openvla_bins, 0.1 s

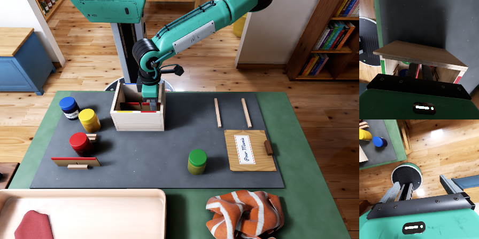R -604 -360 602, -1 61 79, -100 -3 0, 110. L -93 -53 749, -1 61 79, 1 79 -61, 16. Camera 624, 1 -61 -79

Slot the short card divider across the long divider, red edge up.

128 128 128 128 128 128 255 128 124 123 128 128 128 37
